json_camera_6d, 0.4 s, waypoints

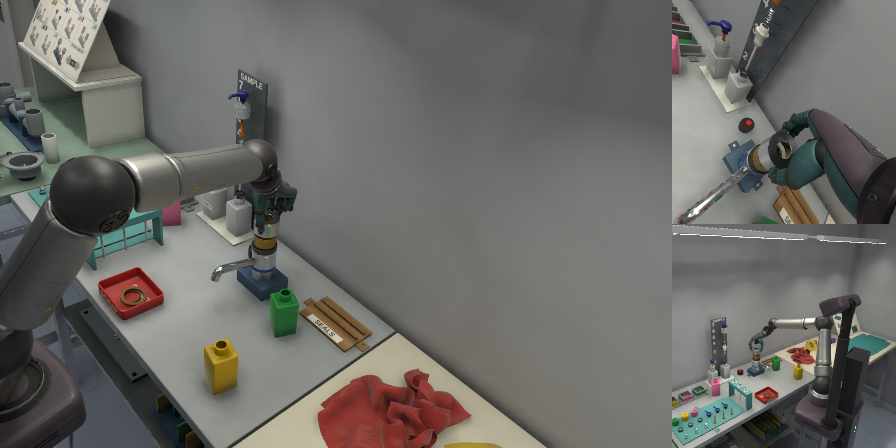R -153 -8 1187, -14 82 55, 31 -50 81, 51, tips 15 14 124, 24 80 125, 6 80 125, -10 43 56, -22 42 51. Base. Camera 857, 13 -82 -55
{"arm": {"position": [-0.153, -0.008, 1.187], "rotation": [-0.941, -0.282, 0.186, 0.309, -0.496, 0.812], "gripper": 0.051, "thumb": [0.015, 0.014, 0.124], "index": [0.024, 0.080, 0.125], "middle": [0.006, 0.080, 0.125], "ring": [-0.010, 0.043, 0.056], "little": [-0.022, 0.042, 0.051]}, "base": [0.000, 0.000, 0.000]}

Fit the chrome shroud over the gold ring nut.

{"arm": {"position": [-0.155, -0.004, 1.187], "rotation": [-0.941, -0.282, 0.186, 0.309, -0.495, 0.812], "gripper": 0.036, "thumb": [0.016, 0.029, 0.122], "index": [0.023, 0.072, 0.125], "middle": [0.006, 0.072, 0.123], "ring": [-0.010, 0.044, 0.055], "little": [-0.022, 0.042, 0.051]}, "base": [0.000, 0.000, 0.000]}
